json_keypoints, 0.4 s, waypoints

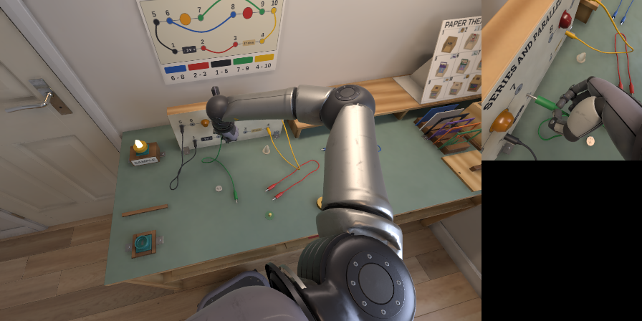R 571 -201 131, 53 35 -77, -32 -76 -56, 0, tips 14 29 91, 16 43 92, 6 37 56, -9 35 50. Base. Head -28 56. Camera 113 -36 686, 49 -26 -83, -47 -88 0
{"arm": {"points": [507.1, -242.3, 223.3, 574.4, -193.1, 136.4, 568.0, -208.4, 125.1], "thumb": [14.3, 28.7, 90.9], "index": [16.4, 42.6, 91.9], "middle": [5.7, 36.7, 55.8], "ring": [-8.6, 34.8, 49.5]}, "base": [0.0, 0.0, 0.000], "head": [-0.494, 0.976]}

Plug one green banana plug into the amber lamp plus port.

{"arm": {"points": [528.6, -248.8, 227.0, 590.1, -198.3, 136.6, 582.9, -213.2, 125.6], "thumb": [14.6, 33.2, 88.8], "index": [17.0, 38.4, 89.6], "middle": [5.7, 36.6, 55.9], "ring": [-8.6, 35.3, 49.0]}, "base": [0.3, -0.1, 0.001], "head": [-0.484, 0.974]}
